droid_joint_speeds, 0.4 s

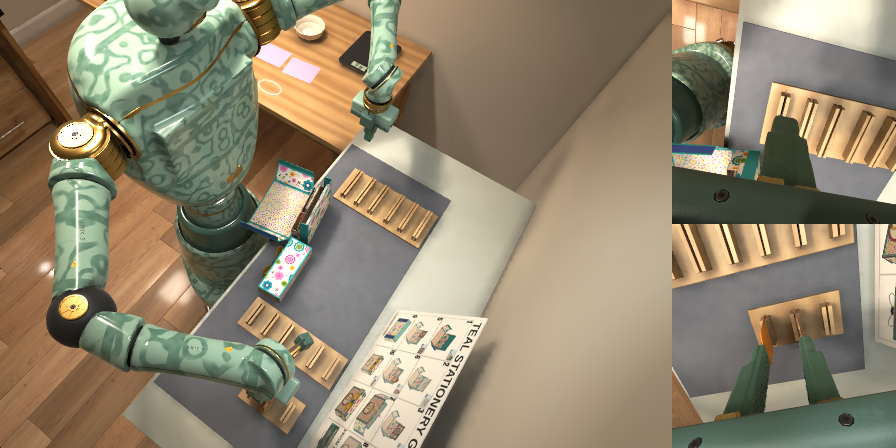R joints 99 48 -100 74 -117 101 84, 553 -358 979, -4 0 -100, 100 0 -4, 28. L joints 119 63 -119 125 120 -92 -4, 389 283 996, -1 0 -100, 100 0 -1, 0. Torso joints 341. Base. Camera 667 -402 1875, -20 41 -89, 83 55 7

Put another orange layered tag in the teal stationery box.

[-0.01, -0.04, -0.01, -0.27, 0.03, 0.00, -0.23, 0.75, 0.00, 0.00, 0.00, 0.00, 0.00, 0.00, 0.00, 1.00, 0.000, 0.000, 0.000, 0.000]
